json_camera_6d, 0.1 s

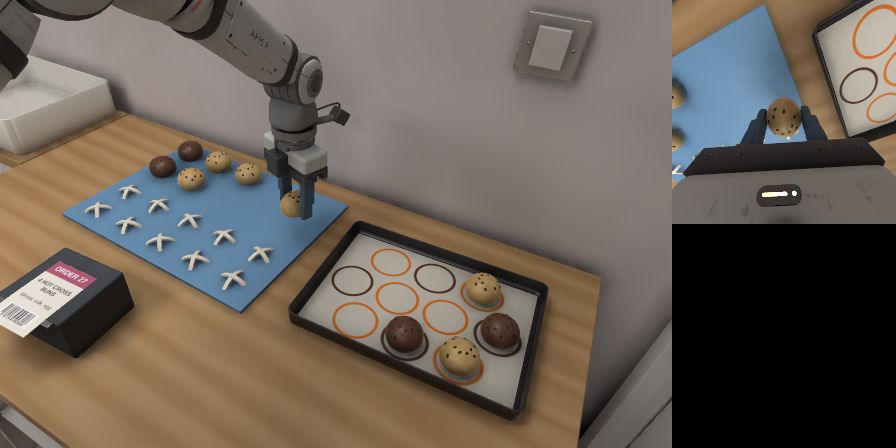R -69 -35 795, -4 78 62, 65 49 -58, 47. Base. Camera 558, 4 -78 -63
{"arm": {"position": [-0.069, -0.035, 0.795], "rotation": [0.758, -0.385, 0.526, 0.651, 0.491, -0.578], "gripper": 0.047}, "base": [0.000, 0.000, 0.000]}

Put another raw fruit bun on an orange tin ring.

{"arm": {"position": [-0.023, -0.013, 0.770], "rotation": [0.769, -0.376, 0.516, 0.638, 0.498, -0.588], "gripper": 0.046}, "base": [0.000, 0.000, 0.000]}
